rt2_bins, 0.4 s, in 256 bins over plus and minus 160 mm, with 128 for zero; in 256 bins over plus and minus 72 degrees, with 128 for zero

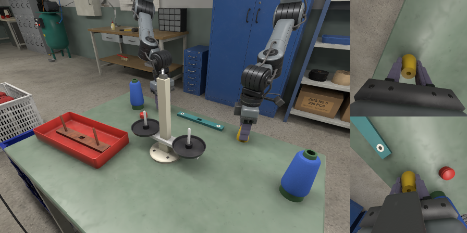R 280 -133 766, 0 0 -100, 87 -48 0, 36. L 336 231 766, 0 0 -100, 98 19 0, 36. Base. Camera 929 255 1171, -76 -38 -52, -45 90 -1

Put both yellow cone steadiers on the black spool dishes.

0 130 130 172 128 128 128 182 131 126 172 128 128 128 182 128 128 128
